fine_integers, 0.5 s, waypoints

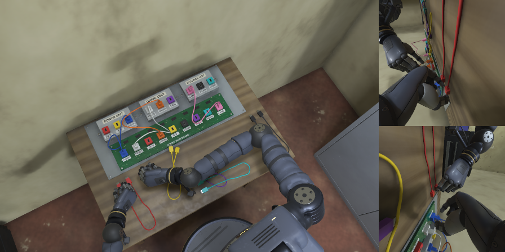R 550 62 68, 82 -7 -56, 9 100 0, 14, tips 15 27 124, 15 67 125, 7 44 75, -10 41 66, -22 39 60. L 563 185 20, 82 -7 -56, 9 100 0, 14, tips 15 -27 124, 15 -67 126, 7 -43 74, -10 -40 66, -21 -40 59. Base. Camera 195 187 1489, 25 -25 -94, -65 -76 3
55038,6229,6845,927,21671,-481,1354,1496,2688,12435,1489,6711,12514,670,4374,7457,-969,4068,6566,-2154,3880,5969,56266,18523,1967,983,21661,-514,1377,1497,-2653,12412,1525,-6710,12558,651,-4350,7438,-999,-4012,6576,-2107,-3951,5937,0,0,0

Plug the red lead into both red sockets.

55043,6232,6883,928,21669,-482,1311,1485,2703,12434,1472,6687,12507,664,4384,7477,-973,4094,6506,-2111,3886,5916,56266,18549,1232,982,21659,-501,742,1497,-3053,12412,1525,-6109,12558,644,-4364,7421,-1003,-4018,6593,-2076,-3953,5936,2,0,0
